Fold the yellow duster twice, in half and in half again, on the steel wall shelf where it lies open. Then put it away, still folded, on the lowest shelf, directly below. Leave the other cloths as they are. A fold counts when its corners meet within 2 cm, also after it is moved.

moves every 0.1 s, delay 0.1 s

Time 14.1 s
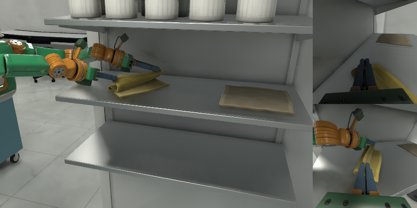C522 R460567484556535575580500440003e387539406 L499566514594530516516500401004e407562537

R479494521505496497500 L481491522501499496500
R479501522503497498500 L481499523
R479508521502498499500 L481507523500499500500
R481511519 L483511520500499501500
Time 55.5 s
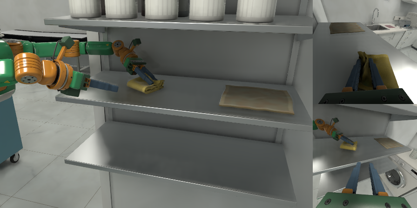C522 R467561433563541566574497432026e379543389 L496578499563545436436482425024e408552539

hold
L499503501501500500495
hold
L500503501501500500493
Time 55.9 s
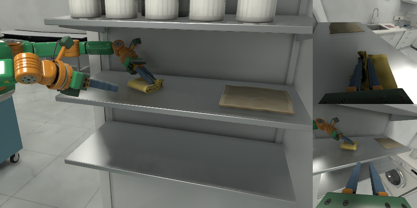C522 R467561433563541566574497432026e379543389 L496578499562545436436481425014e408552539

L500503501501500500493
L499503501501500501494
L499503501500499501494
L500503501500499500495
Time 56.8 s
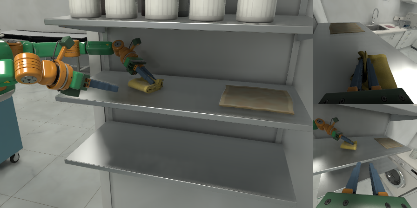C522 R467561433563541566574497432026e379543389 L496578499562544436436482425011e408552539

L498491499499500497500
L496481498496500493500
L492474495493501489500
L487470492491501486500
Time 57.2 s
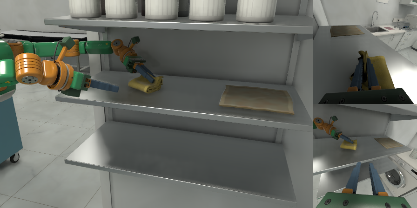C522 R468562433562541566574498432026e379543389 L496574498564540435435483426010e406552542

L484469489490500484500
L484470487490500484500
L486472486492499485500
L490474487494497486500
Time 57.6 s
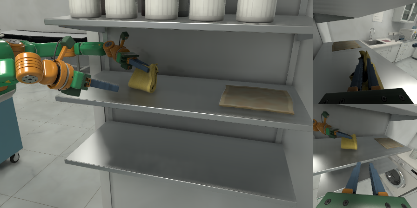C522 R467561433563541566574497432026e379543389 L492564495570520431433487427010e399554549

L494483491497498490500
hold
L497498499
hold
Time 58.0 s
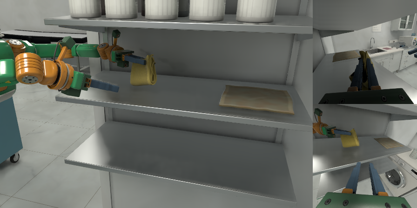C522 R468561433563541566574497432026e379543389 L489555491574504432433493426010e397556551

hold
hold
hold
hold
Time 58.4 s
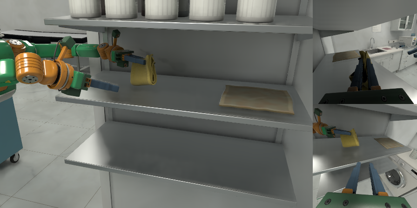C522 R467561433563541566574497432026e379543389 L489555491573504432433493427010e397556551

hold
hold
hold
hold
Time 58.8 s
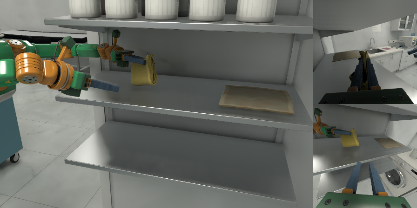C522 R468561433563541566574497432026e379543389 L489555491573504432433493427010e397556551

L488498484498498497500
L478497470496497494500
L470496462496497492500
L468495459496498492500
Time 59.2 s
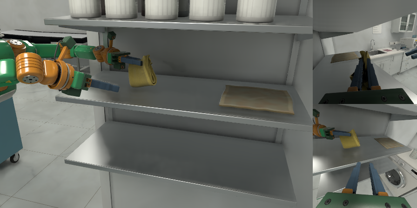C522 R468561433563541566574497432026e379543389 L485555485575499434434494425010e396557552

L467496458495498493500
L467498459496498494500
L466500460497498495500
L465501462497498496500
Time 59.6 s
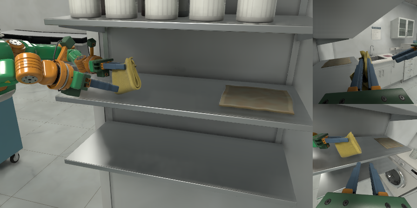C522 R467561433563541566574497432026e379543389 L472554468577487438437496422010e399559549

L464503464497498497500
L464505465497498498500
L464509465498498499500
L464513467499497501500
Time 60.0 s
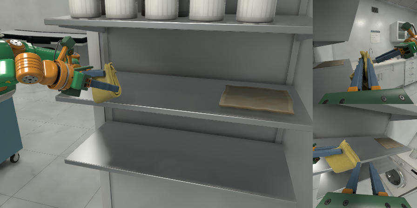C522 R467561433563541566574497432026e379543389 L458556452579481441439496421010e405567538

L467520470499496502500
L471528474499495503500
L478538481500494504500
L486545488501493504500
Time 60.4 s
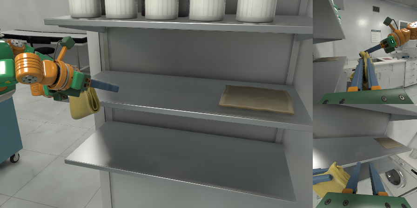C522 R467561432563541566574497432026e379543389 L445564439582482446444493417010e407579521

L493549498502493504500
L498550506502493504500
L503550513501493503500
L506548518501493502500e489510502
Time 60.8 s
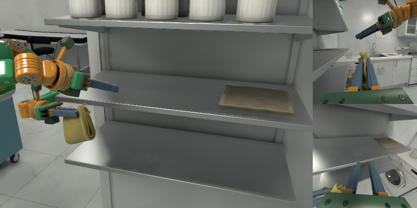C522 R467561432563541566574497432026e379543389 L441584436588487454453492412010e400589514

L511545522500493503500e492507502
L516542524499492504500
L522540525498491505500
L526536527497489505500
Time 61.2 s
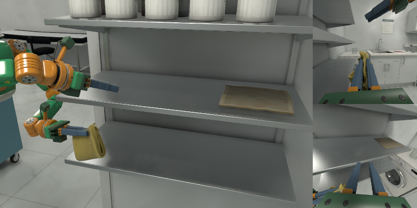C522 R467561432563541566574497432026e379543389 L445602444592489461460491409010e396593515

L531530529497489506500
L535523531496489506500
L538515533496489506500
L537511534496490506500
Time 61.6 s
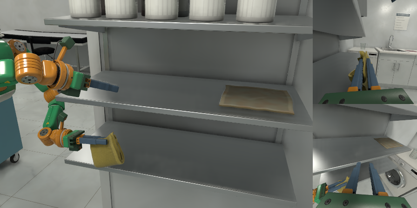C522 R467561432563541566574497432026e379543389 L457616455597494475474485405009e394594514

L528515533496492510500
L517521531496495514500
L507523528495498517500
L503521525493498518500
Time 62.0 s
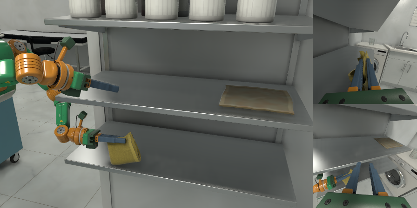C522 R468562432563541566574497432026e379543389 L471624470599507487489476403009e396592518

L502518524492498518500e505488521
L504517525492497517500
L505516526492497515500
L504516526492496514500
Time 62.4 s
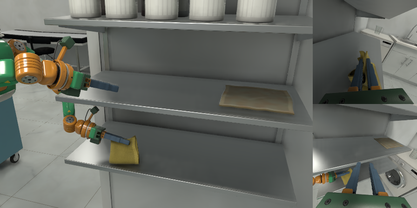C522 R467561433563541566574497432026e379543389 L473632481594530487499464407009e397587528

L503514524493496511500
L502511521495496507500
L500506512497497504500
L499502504
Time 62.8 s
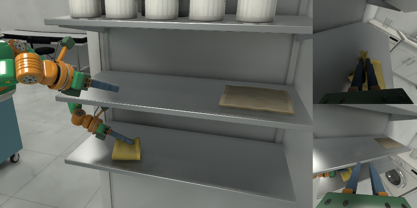C522 R467561433563541566574497432026e379543389 L475638491589543488509455411009e397584534

hold
hold
hold
hold
L499500501
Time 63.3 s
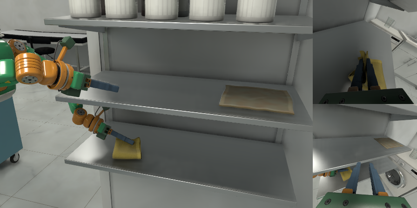C522 R467561433563541566574497432026e379543389 L475639492589545488511455412009e397584534

L500500501
hold
hold
hold
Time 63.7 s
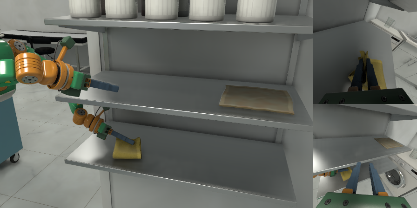C522 R467561433563541566574497432026e379543389 L475639493589545488511455412009e397584534

L499500500500500500513
hold
hold
L498499500
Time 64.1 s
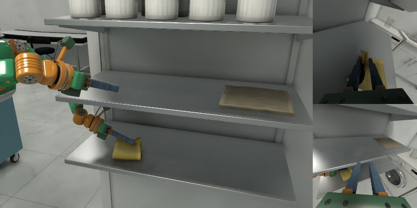C522 R467561433563541566574497432026e379543389 L475639493589545488511455412022e397584534

L498499500500500500512
hold
hold
hold
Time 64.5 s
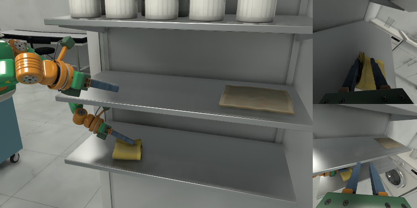C522 R467561433563541566574497432026e379543389 L475639493589545488511455412034e397584534

L499496502501501498500
L500489507503502495500
L498484511505502491500
L494482511505502486500
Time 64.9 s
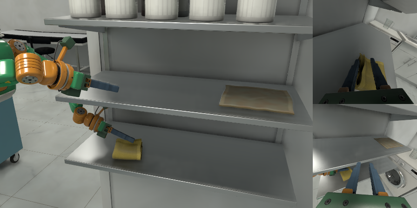C522 R468561433563541566574497432026e379543389 L475637495590541488508457410034e396583536

L488482509505501484500
L483483507505499482500
L479484505504498481500
L474484505504499481500
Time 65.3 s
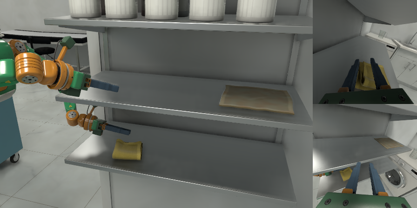C522 R467561433563541566574497432026e379543389 L470630499597520490498464407034e392585539

L467484508503500484500
L461485511502501488500
L459487513501502492500
L461490514500503496500
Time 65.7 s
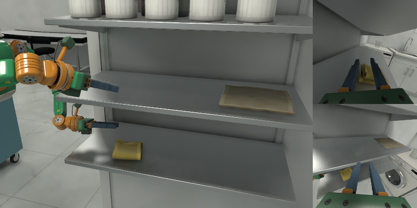C522 R467561433562541567574498432026e379543389 L456624502599501490491469405034e386587541

L471493511500503499500e494491513
L486496505
hold
hold
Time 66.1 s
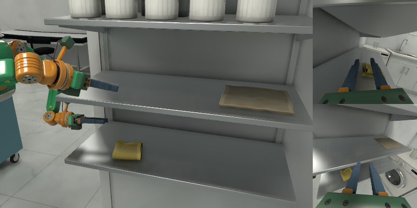C522 R467561433563541566574497432026e379543389 L446621506599500487487469406034e383584547

hold
L498500500
hold
hold
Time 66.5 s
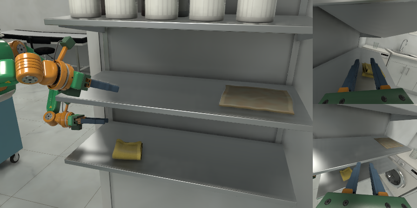C522 R467561433563541566574497432026e379543389 L447622506599500487487470406034e383584547

hold
hold
hold
hold
hold
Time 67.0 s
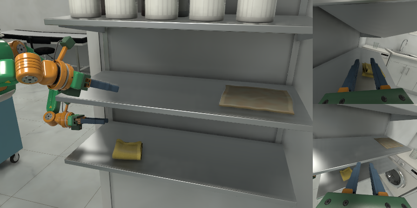C522 R467561433563541566574497432026e379543389 L447622506599500487487470406034e383584547

hold
hold
hold
hold
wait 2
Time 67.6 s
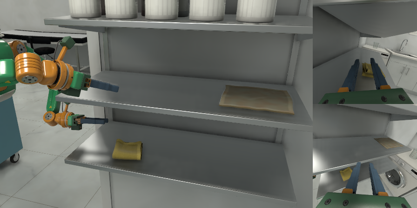C522 R467561433563541566574497432026e379543389 L447622506599500487487470406034e383584547

done
